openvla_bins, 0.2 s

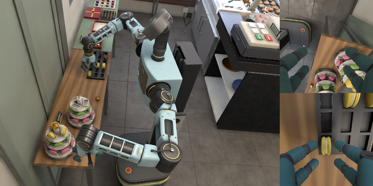R -354 -169 1663, -11 68 73, 99 8 8, 27, tips 19 -22 131, 19 22 131, -19 22 131, -19 -22 131. L -227 269 1037, -17 51 84, -95 13 -27, 63, tips 19 40 131, 19 -40 131, -19 -40 131, -19 40 131. Base. Camera 1203, 11 -68 -73

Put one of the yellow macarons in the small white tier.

126 138 138 128 128 128 49 128 130 128 128 129 129 128 127 128 128 129 128 128 128 128 128 128 128 145 128 128 128 128 128 128 128 128 128 128 128 128 128 128 128
